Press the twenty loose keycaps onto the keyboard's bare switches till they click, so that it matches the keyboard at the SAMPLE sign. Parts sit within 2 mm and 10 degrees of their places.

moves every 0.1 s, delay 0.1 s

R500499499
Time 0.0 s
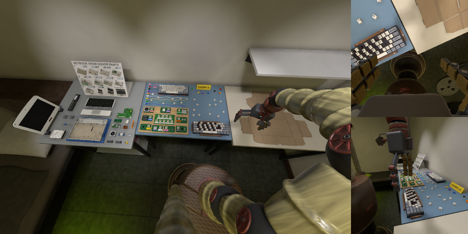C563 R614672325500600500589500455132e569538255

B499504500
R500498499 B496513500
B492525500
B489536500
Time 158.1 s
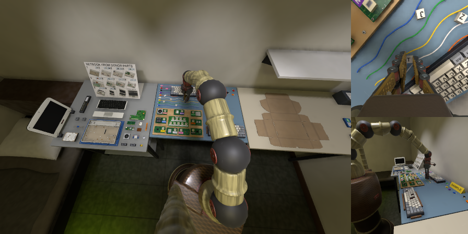C564 R525724407501600499428501570015e538594322

R500497498
R500492498
R500486499501501501500
R501482499501504501500
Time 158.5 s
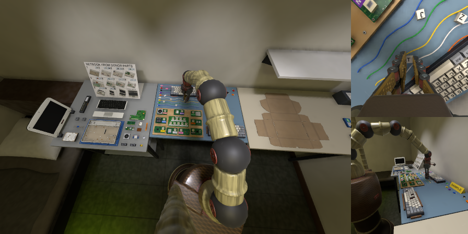C564 R525722407500600500428500570014e538592320

R502481497500509500500
R504479494499516500500
R508476491499522500500
R515480485500526500500
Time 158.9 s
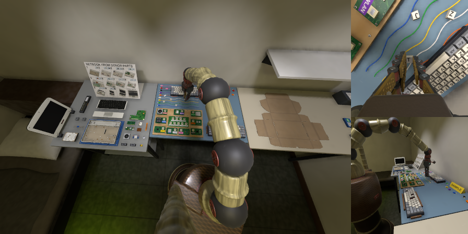C564 R526715406500600500442500582014e539585317

R522485479500528500500
R530491471499530500500
R536495465499532500500
R541498460500533500500
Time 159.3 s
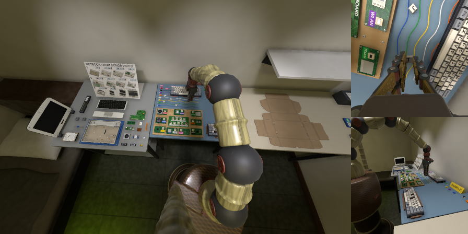C564 R536710396500600500482500598014e546575310

R543498458500534499500
R544498457499534499500
R545498457499535500500
R545499456499535500500
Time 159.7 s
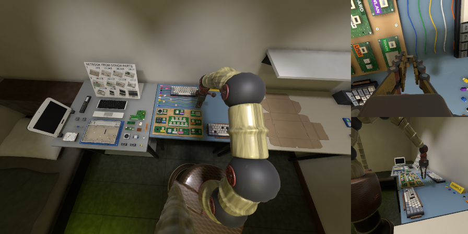C563 R554710379500600501532499595014e555566301

R545498456499535500500
R544498456499535499500
R544498458499534499500
R543499458499533499500
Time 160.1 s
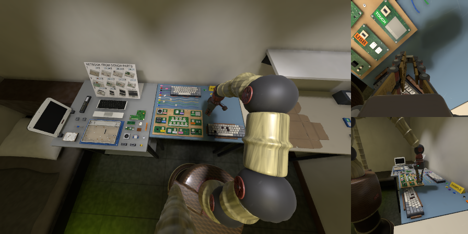C563 R573710361500600501576500565014e564560291

R542499460499531500500
R537501464499530500500
R532503469499528499500
R524507477499525499500
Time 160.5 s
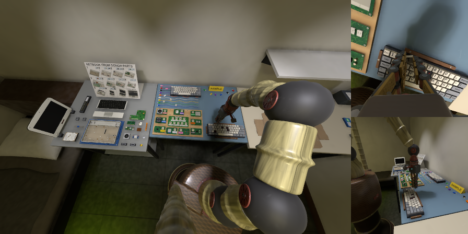C563 R590710345499600500597501524014e571557284

R517509484500521499500
R510510490500515499500
R505507495500510500500
R502503497
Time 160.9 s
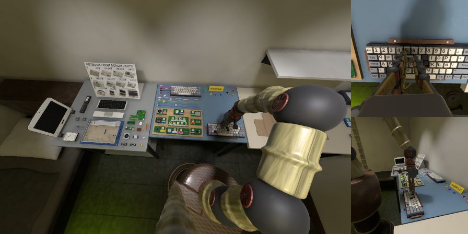C563 R596715339500600500600500497014e575559284

R501500498500501500500
hold
R500498499
hold
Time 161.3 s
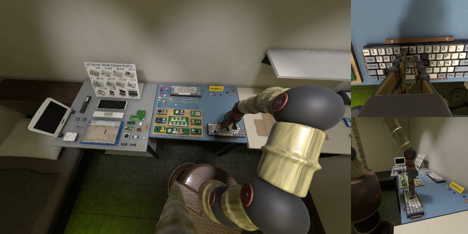C563 R597715339500600500600500494014e575559284

R500500499
R500502499
R501503499
R501504499
R500503499
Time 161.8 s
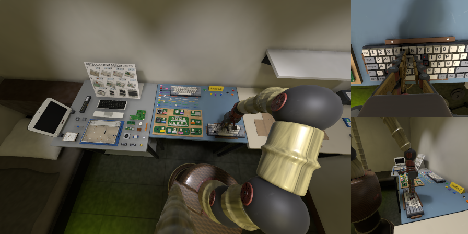C563 R597717339500600500600500494014e575560285

R500501499500500500510
R500499499500500500505
hold
hold
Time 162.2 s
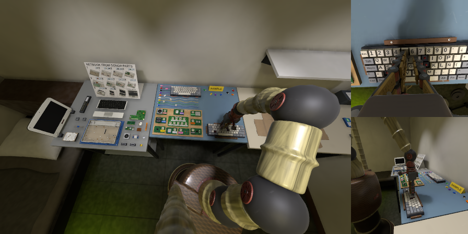C563 R597718339500600500600500494014e575561286

hold
hold
R501498499500500500490
R501497498
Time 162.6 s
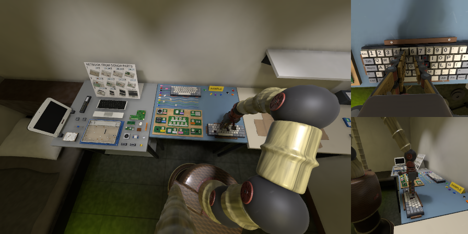C563 R597718339500600500600500494016e575561286

R500495498
hold
hold
R500499499500500500491
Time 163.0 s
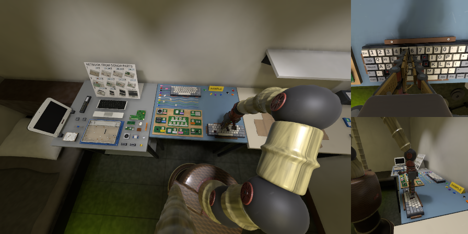C563 R597717339500600500600500494009e575560285

hold
hold
hold
R501499498
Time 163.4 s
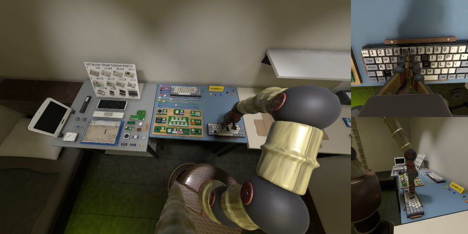C563 R596717339500600500600500494000e575560285

R501503499
R500507499
R500509499
R500508499
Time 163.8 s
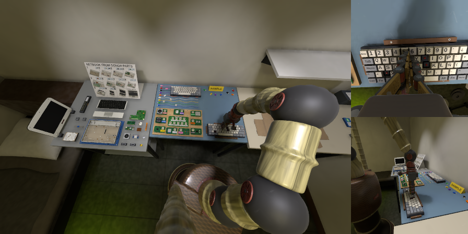C563 R597719339500600499600500494000e576561287

R500509499
hold
hold
R500501498
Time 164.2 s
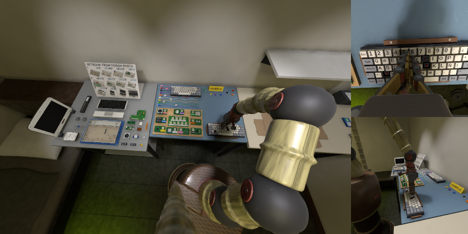C563 R597719340500600500600500494000e576562288

R500493499501501500520
R498488500
R495485500500502500500
R489484503500503500500
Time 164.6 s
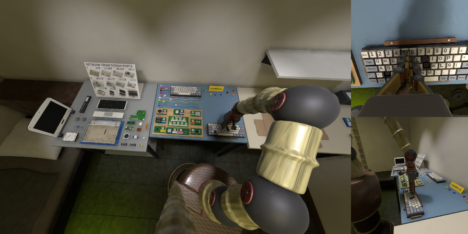C563 R596716339500600500600500493000e574559284

R482484509500504500500
R473488516500505500500
R465493521500505500500
R458497525500505500500
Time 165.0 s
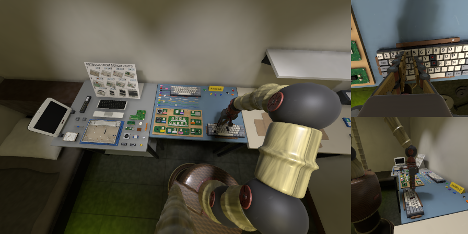C563 R587711345500600500599499487025e568558286

R453497528500506501500
R450498529500506501500
R449498530501506501500
R449499529501506501500
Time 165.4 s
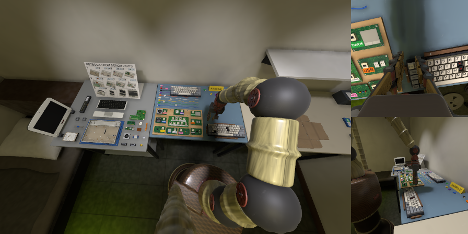C563 R566711357501600499598499478026e557560292

R449498529501507501500
R450498530501507501500
R450498530501506501500
R449498530500506501500
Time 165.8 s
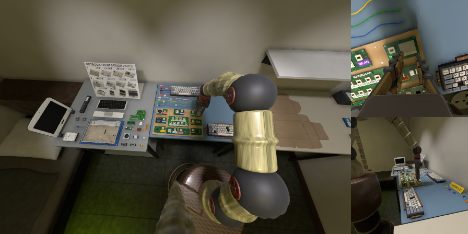C563 R545711370501600500595499468026e547565299

R449498529500507501500
R451499529501507501500
R453499528501506501500
R457499525501506501500
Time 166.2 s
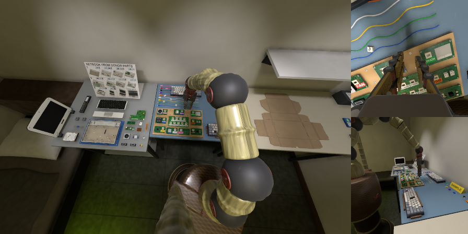C564 R523711383501600499591499459026e536573307

R462500522501506501500
R469504517501505501500
R476508513501505501500
R484513508501505501500
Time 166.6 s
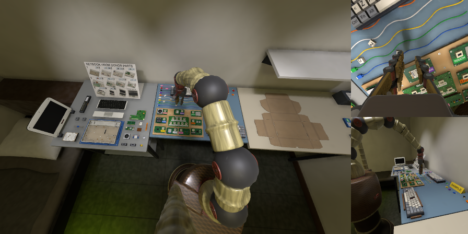C564 R508713392501600499588499452026e529580312

R491514505501504501500
R496512502501503501500
R499508500
R500503499
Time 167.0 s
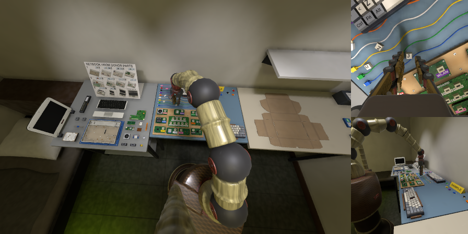C564 R504719395500600500585500447026e527585314

hold
hold
hold
R501501499
R501505499
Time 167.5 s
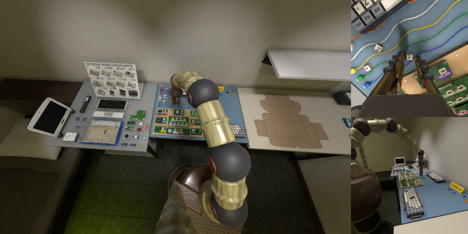C564 R504720395500600500585500447026e527585314

R501507498
R500506499500501500485
R500504499
R500502498500500500500
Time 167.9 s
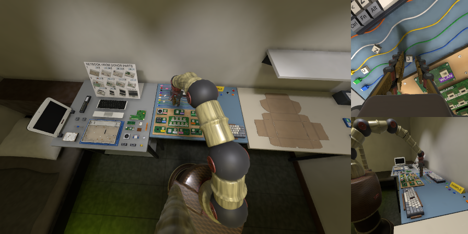C564 R504723395500600500584500446026e527588315

hold
R501498498
hold
hold
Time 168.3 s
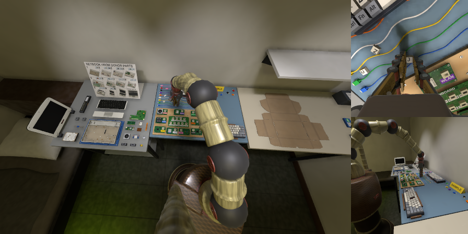C564 R504724395500600500585500447015e527588316

hold
R500498499500500500495
hold
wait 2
R501492498
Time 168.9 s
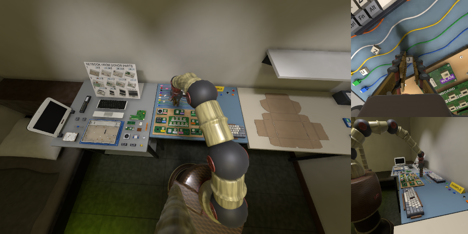C564 R504724395500600500585500447014e527588316

R501485498
R501481499500499500500
R501481499500498500500
R504479497500497500500
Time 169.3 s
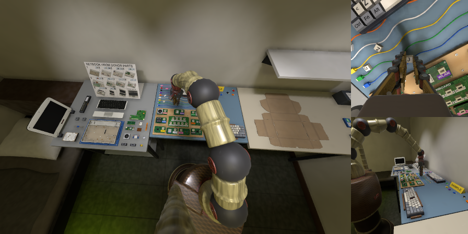C564 R504718395500600500585500448014e528584314

R508477494500496500500
R515479490500496500500
R523484485500496500500
R533490480500495500500
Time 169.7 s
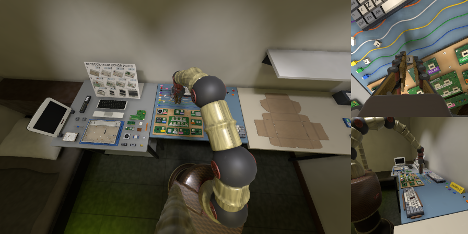C564 R510710391500600500588500453014e532576309

R540494475500495500500
R546497471499494500500
R550498469499494499500
R552498468500494499500
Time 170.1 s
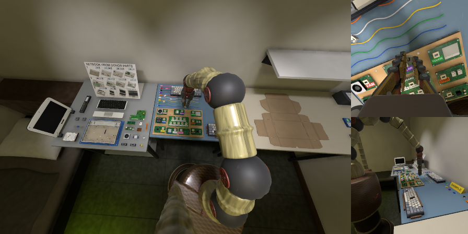C563 R529709380499600500592501461014e541568303

R552498468500494499500
R552498468500494499500
R552499468499494499500
R552499467499494499500
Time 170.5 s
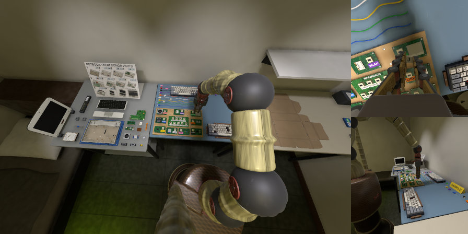C563 R551709367499600500595501469014e552562296

R553498468500494499500
R553498468500494499500
R553499468499494499500
R553499468499494499500
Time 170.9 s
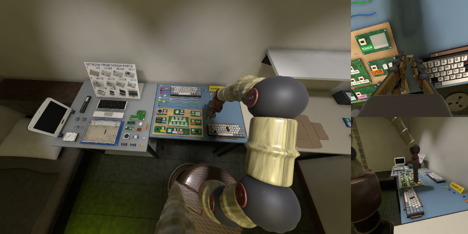C563 R573709354499600501598501478014e563558288

R552499468499494499500
R550498469500495499500
R547499472500495499500
R541501475500495499500
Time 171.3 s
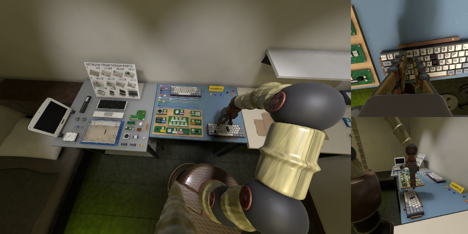C563 R594709341499600501599501486014e573556282

R534504479499495499500
R525508485499496499500
R517511490500496499500
R510510494
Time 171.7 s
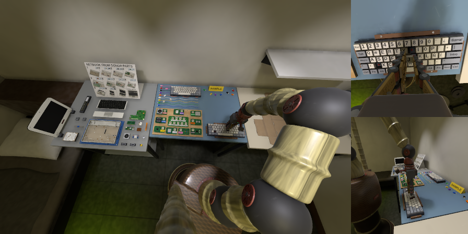C563 R605713334499600500600501493014e579557281

R505507497500498499500
R502503498
R500500499500500500500
hold
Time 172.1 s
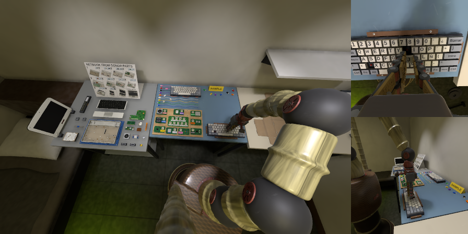C563 R607715333500600500600500494014e580559282

hold
R501500499
R501502499
R500504499
R500504499
